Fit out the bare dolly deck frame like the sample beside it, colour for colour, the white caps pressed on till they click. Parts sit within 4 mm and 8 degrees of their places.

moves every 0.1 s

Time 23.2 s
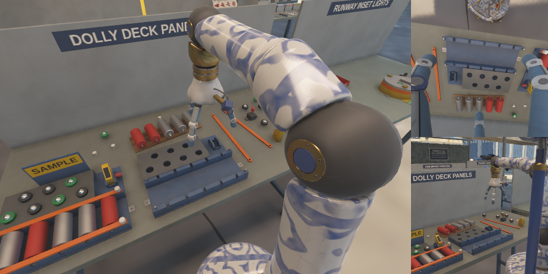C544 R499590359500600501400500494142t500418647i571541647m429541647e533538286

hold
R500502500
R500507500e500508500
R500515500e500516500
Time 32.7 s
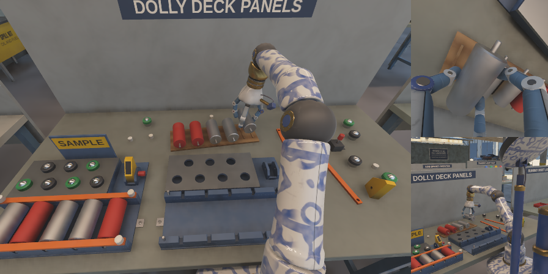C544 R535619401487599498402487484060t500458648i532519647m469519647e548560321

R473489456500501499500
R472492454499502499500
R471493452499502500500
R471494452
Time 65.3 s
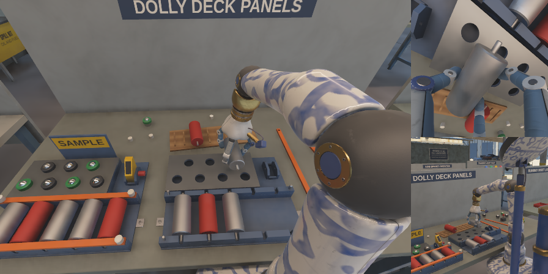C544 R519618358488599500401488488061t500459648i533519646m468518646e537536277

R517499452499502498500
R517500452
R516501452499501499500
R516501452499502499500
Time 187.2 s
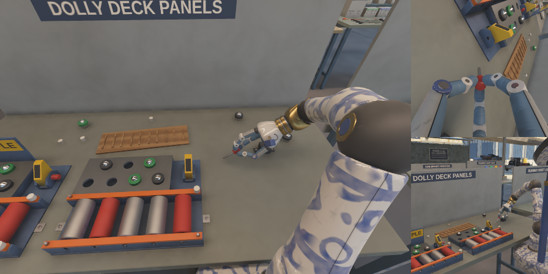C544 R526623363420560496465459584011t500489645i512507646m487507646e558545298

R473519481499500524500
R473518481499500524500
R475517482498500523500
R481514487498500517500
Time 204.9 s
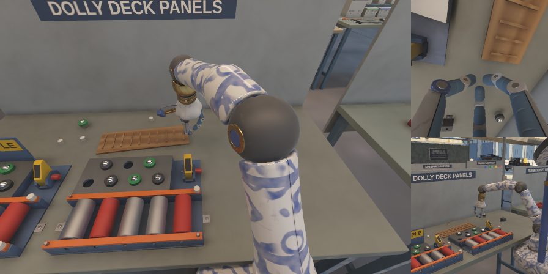C544 R485617386501598519516481597013t500485647i512507646m488507646e519546303

R550504536505523505500
R550505536505523505500
R550504537505523505500
R550504537505523505500
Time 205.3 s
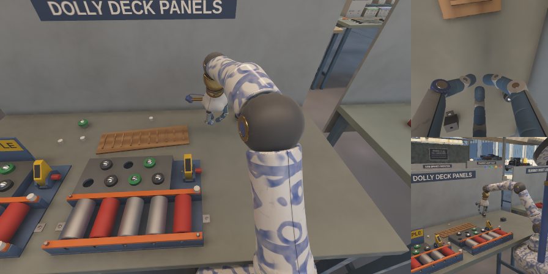C544 R509619405501597525554478581014t500485647i513507646m488508647e524549309

R550504537506523506500
R550505536506523507500
R550504536506522507500
R546503534505520506500
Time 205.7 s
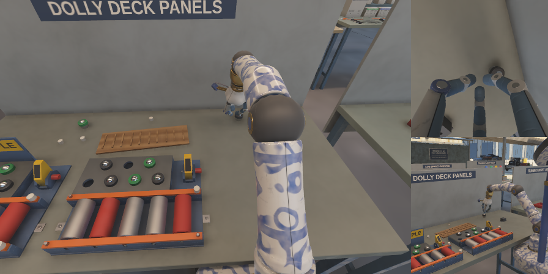C544 R531621421501595532580480557014t500485647i513507646m488508647e530556319

R534503525504515505500
R520502515503510503500
R509500506
R502500502
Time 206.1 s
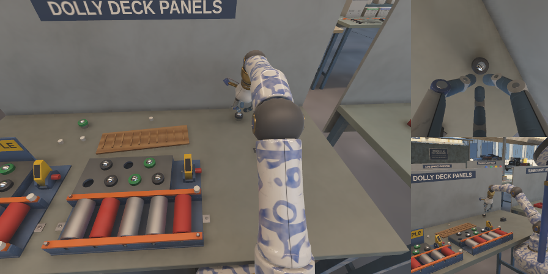C544 R539622427501594535587482546014t500485647i513507646m487508647e534561324

hold
R500500500500500500500
hold
R500500502
R499503510501500500500
R499507519
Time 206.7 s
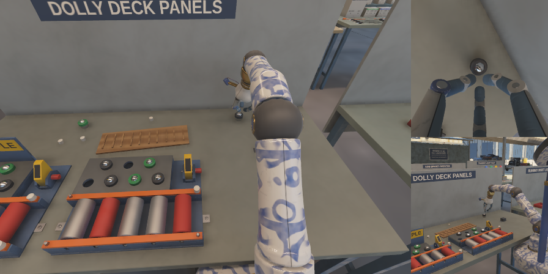C544 R539622429501594535587482545014t500485647i513507646m487508647e534563326

R499509526502500501500
R499511528502499501500
R499514524
R499518519
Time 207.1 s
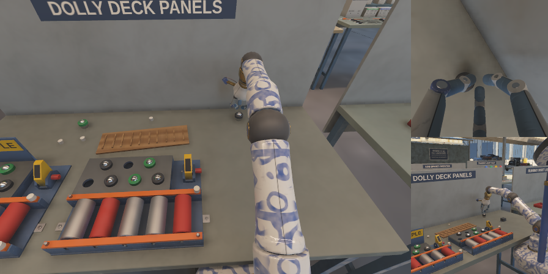C544 R538627440500593536587482546014t500485647i513507646m487508647e535577336

R500520510500500500500
R500519500498500500500
R499511489495500500500
R499504480491500500500
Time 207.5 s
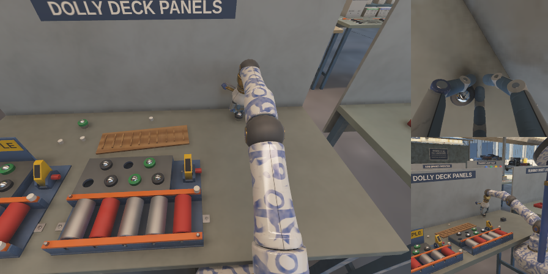C544 R538635440500594533587484546014t500485647i513507646m488508647e535582339

R500500475489500500500
R500500475489500501500
R500500477490500501500
R500499482492500500500
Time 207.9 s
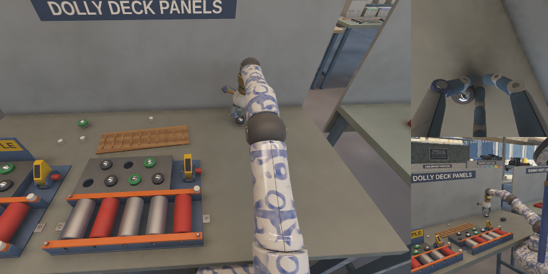C544 R538635430499598518587492548014t500485647i513507646m488508647e535579338

R499500490495500500500
R499500496
hold
hold
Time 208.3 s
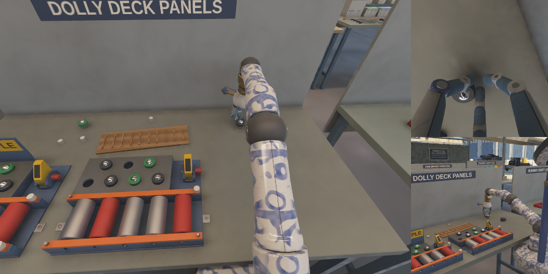C544 R537635427499599514587494549014t500485647i513507646m488508647e535579337

hold
R501500501t500497500i503502500m497501500
R501500502t500491500i508504500m492504500
Rt500487500i512507500m488507500
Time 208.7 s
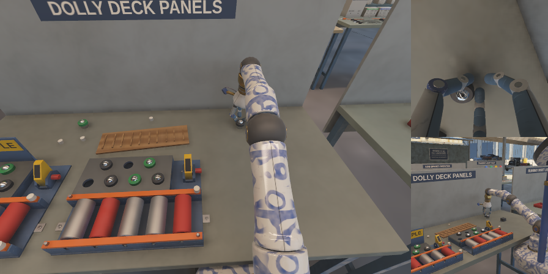C544 R538635427499599514587494549021t500481647i516509646m485509647e535580338

R499499499499500500500t500484500i515508500m485508500
R499500491495500500500t500488500i512507500m488507500
R500501483492500500500
R500500482491500500500i503502500
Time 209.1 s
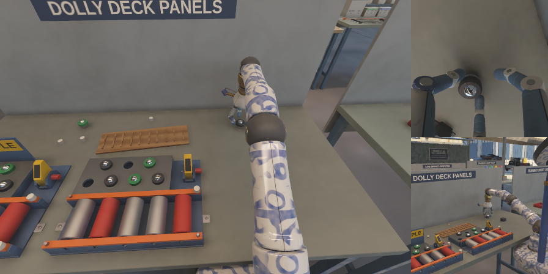C544 R538635423499600506587498549054t500465647i531518646m470518647e535580338

R500500485492500500500
R500501492495500500500
hold
hold
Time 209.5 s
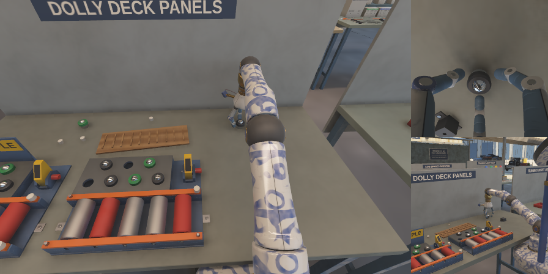C544 R538635419500600500587500549055t500464647i531518646m469518647e535581339

hold
hold
hold
R500501500
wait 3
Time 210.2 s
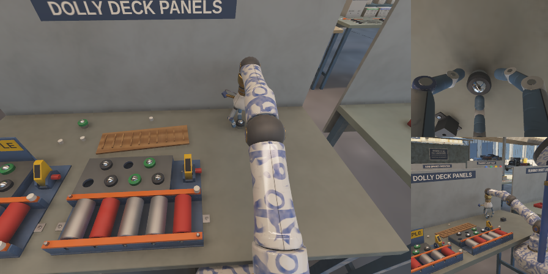C544 R538636419500600500587500549055t500464647i531518646m469518647e535581339

R499498500t500505500i496498500m505497500
hold
Rt500506500i496498500
R500500499t500505500i496498500m505497500
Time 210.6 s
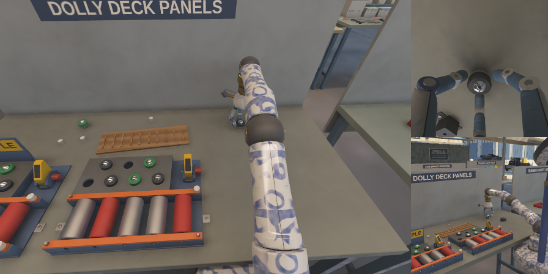C544 R537635419500600500587500549045t500471647i527516646m474515647e535582339

Rt500505500i496498500m505497500
Rt500505500i496498500m505497500
Rt500505500i496498500m505497500
Rt500500499i496498500m500499499
Rt500505498i495497498m506496497
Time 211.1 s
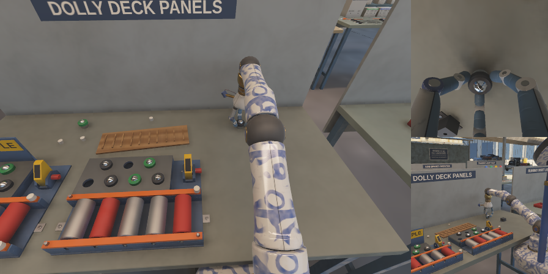C544 R537635419500600500587500549037t500474647i524514647m477513647e535581339

Rt500512495i487492494m515491493
Rt500514495i485491493m517491492
hold
R500498500
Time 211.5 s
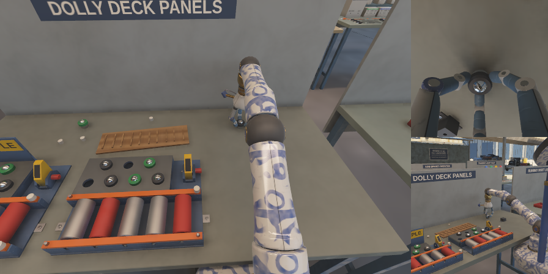C544 R537636419500600500587500549034t500476646i522513646m478513646e535581339

R500493500
R499486499501499500500
R492483495500497500500
R482483489499495500500
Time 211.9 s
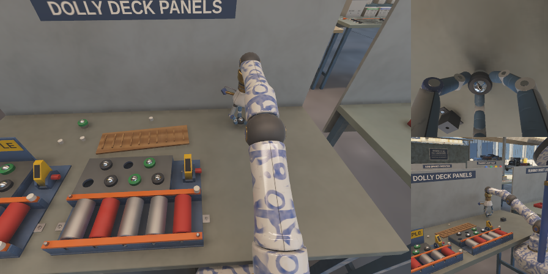C544 R536631418500600500586500551034t500476646i523513646m479513646e535580338

R466484481500491500500t500514494i483490492m518489491
R452485471500487500500t500516493i481489490m520488490
R444485466500485500500t500517492i479488489m522487488
R443487467500484500500
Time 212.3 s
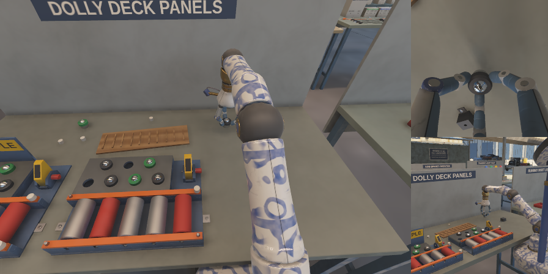C544 R517625407500600500576500565034t500476646i522513646m479512646e526564327

R444487467499484500500
R444488466499484500500
R443489466500484501500e487485479
R443490466500484501500
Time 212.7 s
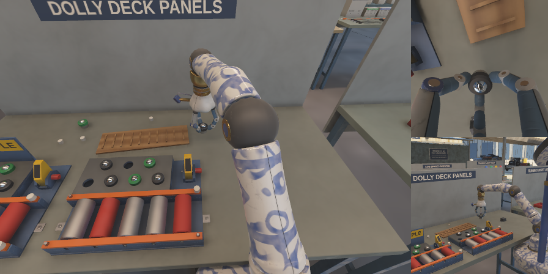C544 R492620392500600500558500582033t500476646i522513646m479513646e518555316

R444491467499484500500
R443493467499484500500
R443494467500484501500
R444495467500484501500
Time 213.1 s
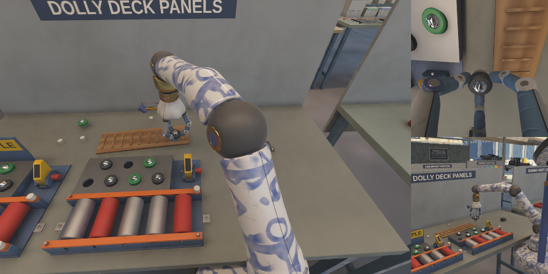C544 R471617379500600500539500592033t500476646i522513646m479513646e511553309

R444497467499484501500
R443499467499484500500
R445501467500485500500
R448504469500486501500
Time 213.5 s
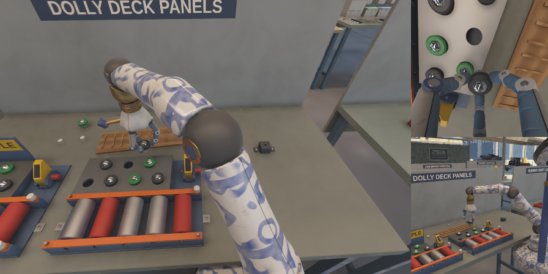C544 R443617363500600500513500599033t500476646i522513646m479513646e501555306

R461508476500489501500
R475510485500493501500
R489508494500496501500
R497505499
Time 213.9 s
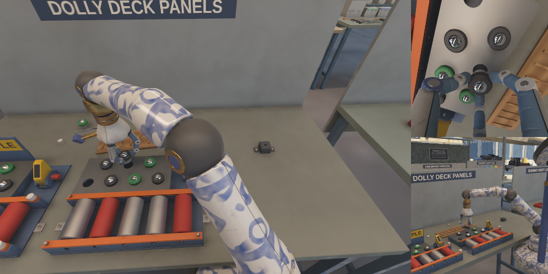C544 R431620356500600500501500600033t500476646i522513646m479513646e495558305

hold
hold
hold
hold
R501506500
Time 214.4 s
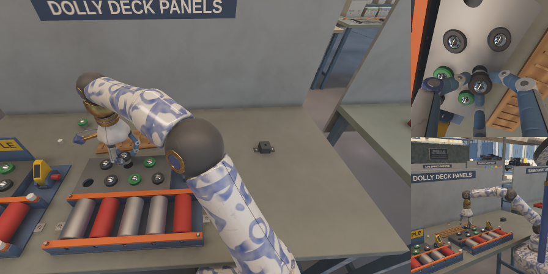C544 R431621356499600500500500600033t500476646i522513646m479513646e495558305

R501513500499500499500
R501514500
R500512500
R501509499
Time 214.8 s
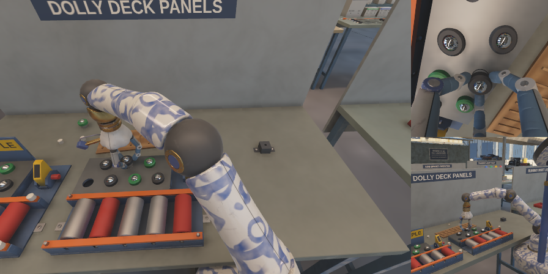C544 R431627356500600499500501600033t500476646i522513646m479513646e494559306

R500507500
R500504500
hold
hold
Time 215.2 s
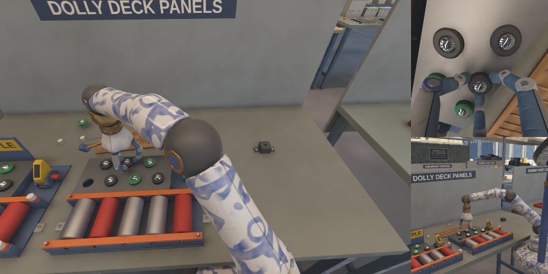C544 R431629356500600499500501600033t500476646i522513646m479513646e494559306

hold
R500500500t500513495i484490492m517491492
Rt500504499i494496498m506497498
Rt500499500i501500500m499500500
R501498500t500499500i501501500m499500500
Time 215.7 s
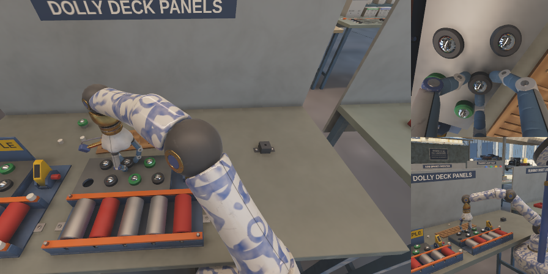C544 R431629356500600499500501600036t500475647i523514646m478513647e494559306

R501492500t500499500i501501500m499501500
R500483500t500498500i501501500m498501500
R500473500t500494500i504503500m495503500
R500464500t500491500i507504500m493504500
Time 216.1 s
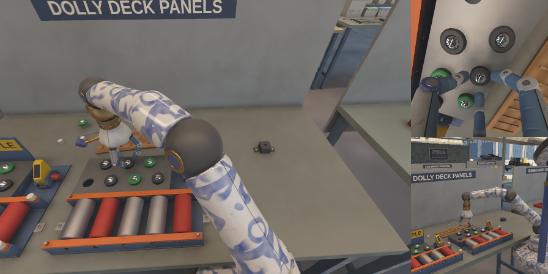C544 R431622356500600499500501600042t500472647i526515647m475515647e495559306

R500460500i505503500m494503500
R500462500t500496500m496502500
R500471501i501500500
R500481501t500499500i501500500
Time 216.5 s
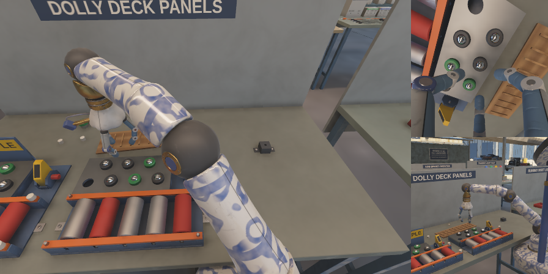C544 R431607356500600499500501600055t500465647i530518647m469518647e493560306

R500490500
hold
R501500500
hold
hold
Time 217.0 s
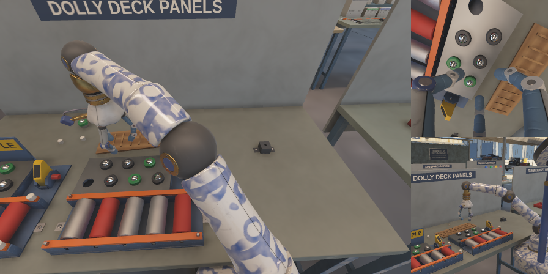C544 R431604356500600499500501600056t500464647i531518647m469518647e492561306

R500500500
B500502500
B500506500
B500513500
B500521500
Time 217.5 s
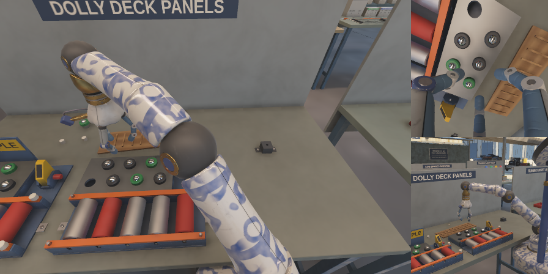C544 R431604356500600499500501600056t500464647i531518647m469518647e492561306

B500528500
B500533500
B500538500
B500542500
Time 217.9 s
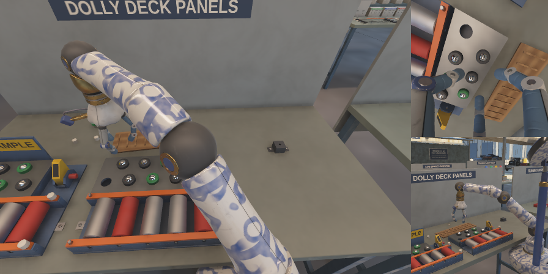C544 R431604356500600499500501600056t500464647i531518647m469518647e492561306

B500545500
B499547500
B499548500
B500549500
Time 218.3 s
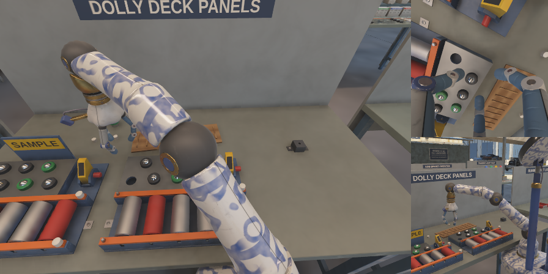C544 R431604356500600499500501600056t500464647i531518647m469518647e492561307

B500548500
B500545500
B500541500
B500537500
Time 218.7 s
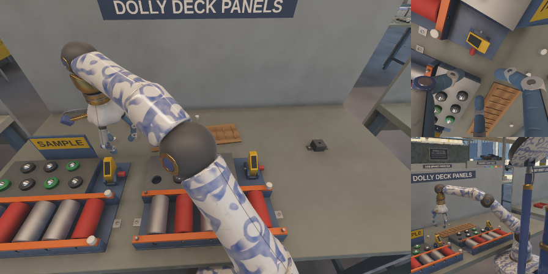C544 R431604356500600499500501600056t500464647i531518647m469518647e490561306

B500532500
B500527500
B500520500
B500513500
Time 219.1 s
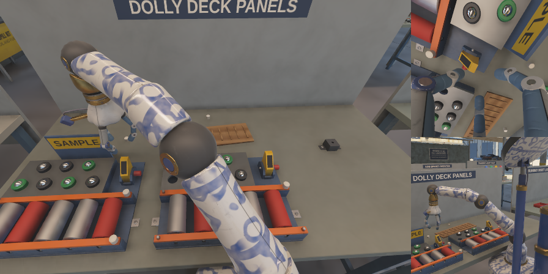C544 R431604356500600499500501600056t500464647i531518647m469518647e493561306

B500506500
hold
hold
hold
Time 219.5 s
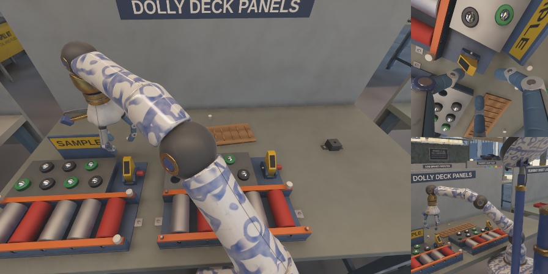C544 R431604356500600499500501600056t500464647i531518647m469518647e492561306

hold
R506499506501500500500t500505500i496498500m504498500
R514498513502499500500t500511500i491495500m509495500
R527500525504498501500t500512500i490494500m511494500
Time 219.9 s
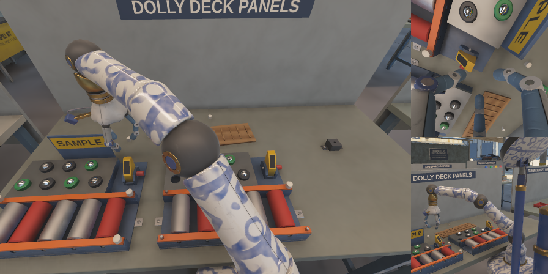C544 R434604359500600500500500600047t500469647i528516647m472516647e494560307

R536504534506497501500t500513500i489494500m511494500
R541507539507497501500t500511500i489494500m511494500
R542509540508497501500t500505499i494497498m506496498
R543511540508497501500t500514494i483490491m517490491
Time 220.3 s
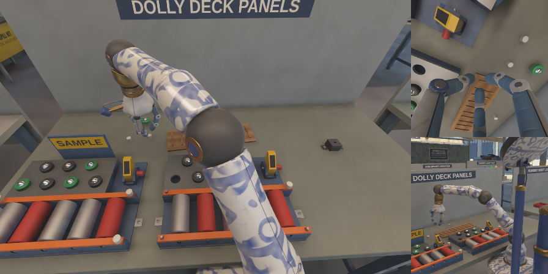C544 R448606373498600509496491600021t500483647i516510647m484510647e504555308

R543513540508497501500t500501499i499499499m501499499
R542515540508497501500t500508497i491494496m510494496
R542515540508497501500t500496503i506503504m495503504
R542516540508497500500t500502499i497498499m503498499
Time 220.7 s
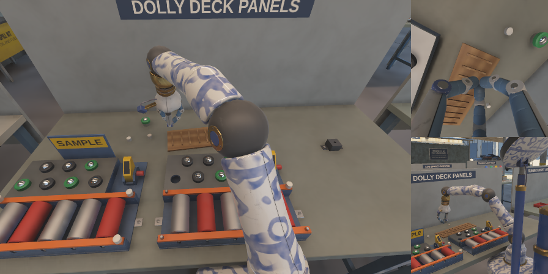C544 R469613393496598521491478597003t500490644i508504643m493504643e513553311

R542516540508497500500t500495502i505503503m494503503
R542516540508498501500
R542516539508498501500
R541516539508497500500t500499501
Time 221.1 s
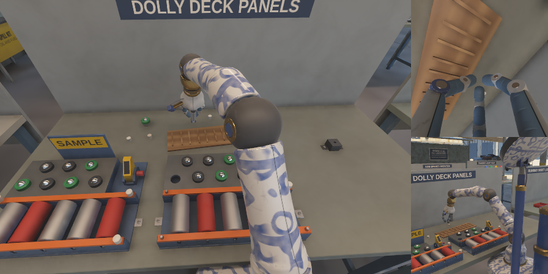C544 R485620409494595531488469594012t500486646i512507646m488507646e520555316

R539515537507497500500
R530514528506498500500
R518512518504499500500
R507508508
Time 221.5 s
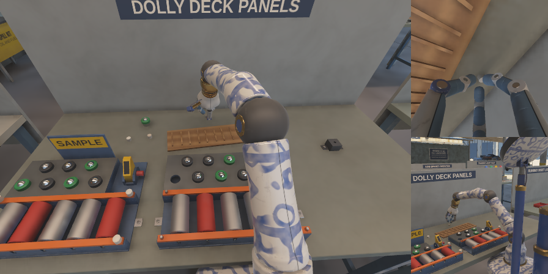C544 R499626423493592539485461591014t500485646i513507646m487507646e526559322

R502507503501500500500
R500504500
hold
hold
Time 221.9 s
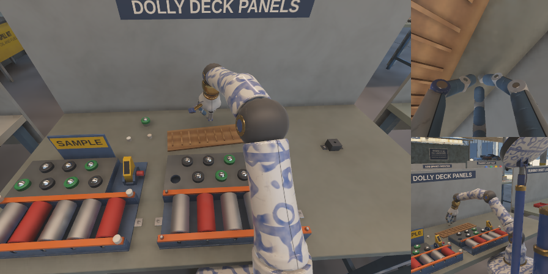C544 R501628425493591540485460590014t500485646i513507646m487507646e526560322

R500506499
R500513498
R500517498
R500516497
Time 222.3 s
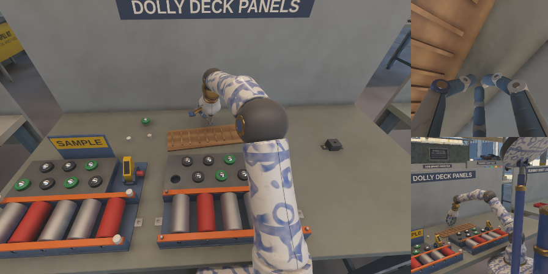C544 R501633424493591540485459590014t500485646i513507646m487507646e526560323

R501512493500500499500
R502507488
R502503485
R503501486
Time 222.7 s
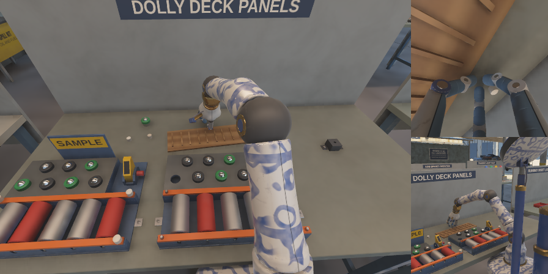C544 R501637420494591540484459590013t500487646i513507646m487507646e526557320

R502500491t500498501
hold
Rt500497501
hold
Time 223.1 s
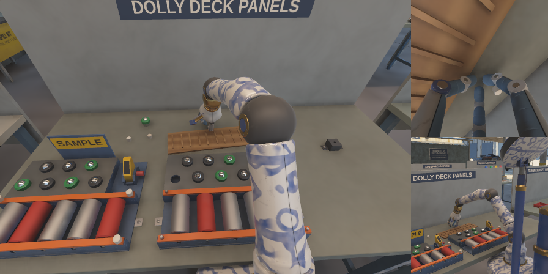C544 R502637418494591540484460590013t500486646i513507646m487507646e526556318

R500499500
R500495500
R500489501t500498501
R501487503500504502500t500500501
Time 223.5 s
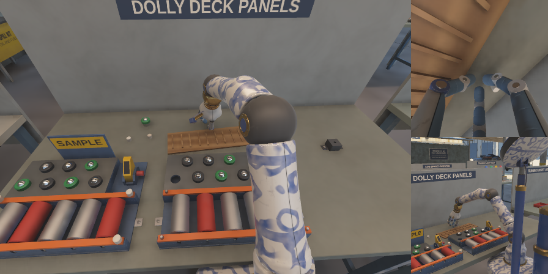C544 R502635418494592540484460590014t500484647i513507646m487507646e526555318

R502488506499509505500t500501500
R503490509497516509500
R504491514496522512500
R505492516496526513500
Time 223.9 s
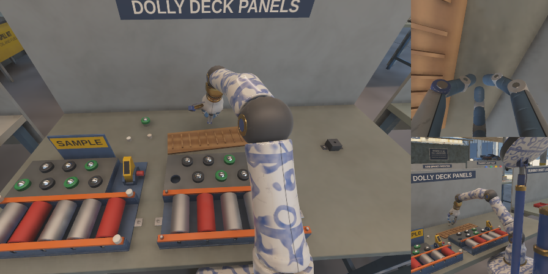C544 R503630423491592537516464592014t500485647i513507646m487507646e527558320

R506493516496527514500
R505494516495527514500
R505495515495525512500
R503496511496519509500
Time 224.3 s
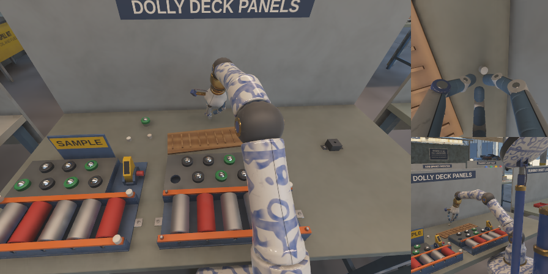C544 R505627428487593535552476582014t500485647i513507646m487507646e526564327

R503497507498512506500
R502499504499506503500
hold
hold
hold
